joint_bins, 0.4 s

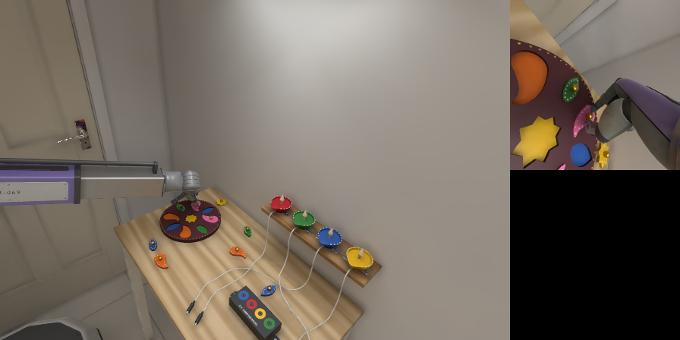R joints 14 77 220 43 -67 -119, 787 -63 36, 38 -5 -92, 12 99 -1, 3, tips 16 30 122, 16 62 122, 7 33 74, -8 29 67, -17 31 59. Torso joints 690. Base. Camera 293 -934 825, 59 61 -53, 75 -66 8

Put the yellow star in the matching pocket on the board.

128 134 138 128 136 136 57 127 123 128 127 135 128 127 130 134 127 130 133 128 129 135 128 128 128 128
